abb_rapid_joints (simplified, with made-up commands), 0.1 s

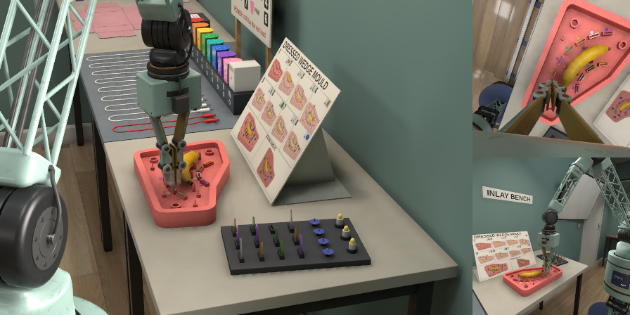R joints 31 36 116 0 28 -47, 609 -351 869, 0 0 -100, 27 -96 0, 1. Torso joints 76. Base. Camera -959 -50 1653, 87 -25 -42, -28 -96 0
MoveAbsJ [31.3,36.1,116.3,0.2,27.6,-47.4], v10, fine, tool0;
g_MoveTo 0.9;
Set_torso [76.1];
Set_base [0.0,0.0,0.0];

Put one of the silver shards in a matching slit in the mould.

g_MoveTo 14.8;
Set_base [-0.1,0.0,0.0];
